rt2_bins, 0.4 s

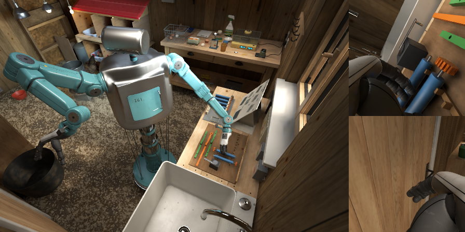R 352 -489 507, 50 -41 -76, -63 -78 0, 96, tips 15 -12 123, 21 106 124, 4 106 125. L 447 413 41, 41 2 -91, -57 78 -24, 30, tips 15 -24 124, 24 -69 125, 6 -69 126. Base. Camera 919 -200 1139, -62 30 -72, 46 89 -2

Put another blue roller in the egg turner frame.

0 128 128 128 128 128 128 0 128 128 128 128 128 128 128 128 128 131 128 122 128 128 128 174 128 128 128 128 128 128 128 128 128 128 128 128
